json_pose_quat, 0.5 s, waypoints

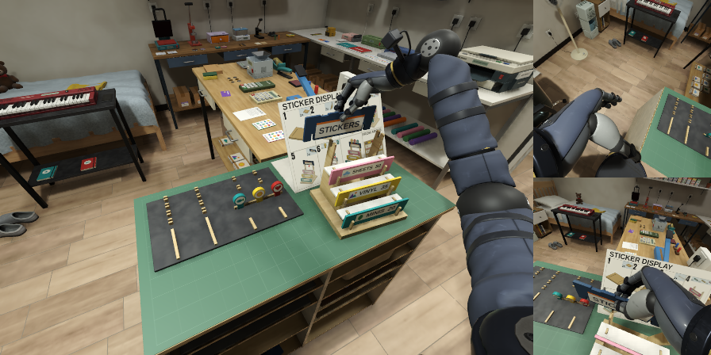R 599 -406 291, 1 47 -88, 100 -1 0, 1, tips 15 38 124, 24 54 125, 6 54 126, -10 43 56, -22 42 51. L 375 333 361, 24 -58 -77, -59 -72 36, 96, tips 15 12 123, 21 -106 124, 4 -106 125, -13 -107 122, -28 -104 102. Base. Head -20 41. Camera 129 -29 573, 71 -25 -66, -34 -94 0
{"right": {"position": [0.599, -0.406, 0.291], "rotation": [0.171, -0.689, -0.682, -0.174], "gripper": 0.001, "thumb": [0.015, 0.038, 0.124], "index": [0.024, 0.054, 0.125], "middle": [0.006, 0.054, 0.126], "ring": [-0.010, 0.043, 0.056], "little": [-0.022, 0.042, 0.051]}, "left": {"position": [0.375, 0.333, 0.361], "rotation": [0.261, 0.904, -0.264, 0.211], "gripper": 0.096, "thumb": [0.015, 0.012, 0.123], "index": [0.021, -0.106, 0.124], "middle": [0.004, -0.106, 0.125], "ring": [-0.013, -0.107, 0.122], "little": [-0.028, -0.104, 0.102]}, "base": [0.000, 0.000, 0.000], "head": [-0.345, 0.720]}

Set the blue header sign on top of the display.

{"right": {"position": [0.589, -0.474, 0.285], "rotation": [0.168, -0.693, -0.680, -0.171], "gripper": 0.000, "thumb": [0.016, 0.053, 0.119], "index": [0.023, 0.048, 0.123], "middle": [0.005, 0.046, 0.122], "ring": [-0.010, 0.043, 0.055], "little": [-0.021, 0.042, 0.051]}}
